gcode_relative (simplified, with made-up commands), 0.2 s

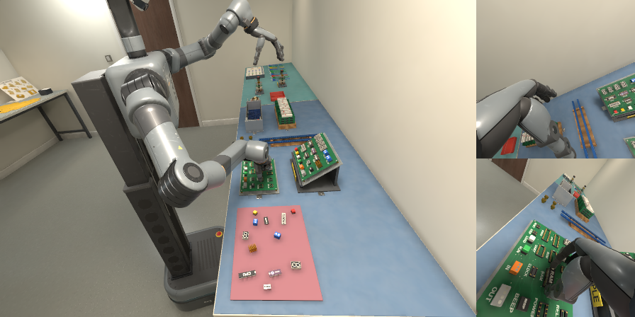R 417 -135 893, -1 -1 -100, 46 89 -1, 20, tips 16 21 124, 26 69 125, 6 44 70, -13 41 62. L 551 95 1322, 0 0 -100, -100 0 0, 96, tips 17 13 122, 29 -106 123, 6 -107 125, -18 -107 121. Base. Camera 221 -877 1509, 11 82 -56, 97 -22 -12

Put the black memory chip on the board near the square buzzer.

T1 G91 G1 X0.4 Y0.0 Z-2.7 A0.0 B0.0 C0.0 S4.6
